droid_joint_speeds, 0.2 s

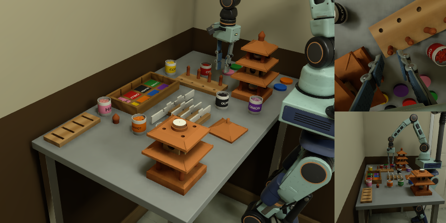R joints 32 21 27 119 -13 43 -75, 433 -61 105, -1 1 -100, 98 -21 -1, 32. Torso joints 399. Base. Camera -194 1317 748, 47 -72 -51, -83 -56 4

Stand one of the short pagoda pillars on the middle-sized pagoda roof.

[-0.02, 0.04, -0.02, 0.01, -0.03, -0.04, 0.02, 0.77, -0.001, 0.000, 0.000, 0.00]
